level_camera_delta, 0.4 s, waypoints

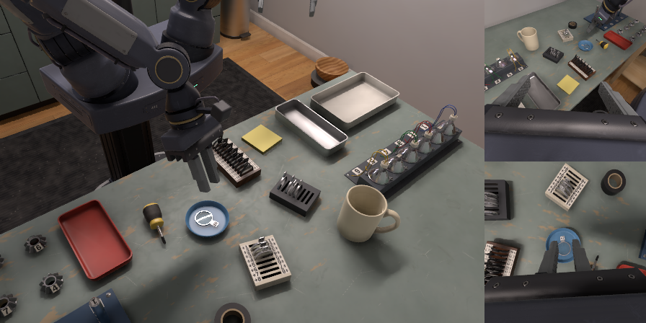R -35 540 467, 30 90 -33, -52 -14 -84, 22. L 125 382 878, -8 54 -84, -99 2 11, 110. Camera 666, 4 72 69, 100 -5 0

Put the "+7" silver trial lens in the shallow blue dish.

R497491503495500494500 L500500500500500500500
